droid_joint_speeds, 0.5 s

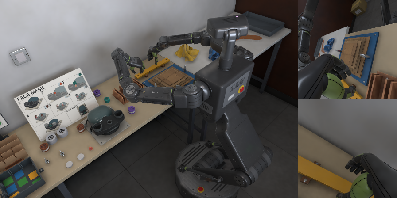R joints 91 15 -98 59 68 -57 59, 679 -63 91, -2 10 -100, 100 -5 -2, 62, tips 15 8 125, 21 85 126, 4 85 125, -12 86 121, -28 88 109. L joints 80 35 -60 65 112 -93 -100, 559 172 176, 30 -21 -93, 58 82 0, 26, tips 15 -26 124, 21 -68 125, 4 -67 125, -13 -68 122, -28 -70 110. Torso joints 362. Base. Camera -506 902 1128, 58 -44 -69, -65 -76 -7

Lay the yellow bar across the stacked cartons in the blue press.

[-0.01, -0.01, 0.01, -0.04, 0.01, 0.05, -0.11, 0.35, 0.000, 0.000, 0.000, 0.000, 0.000, 0.000, 0.000, 0.000, 0.000, 0.000, 0.000, 0.000, 0.000, 0.000, 0.000, 0.00, 0.00, 0.00, 0.00, 0.00, 0.00, 0.00, 0.73, 0.000, 0.000, 0.000, 0.000, 0.000, 0.000, 0.000, 0.000, 0.000, 0.000, 0.000, 0.000, 0.000, 0.000, 0.000, 0.000, 0.000, 0.000, 0.000]
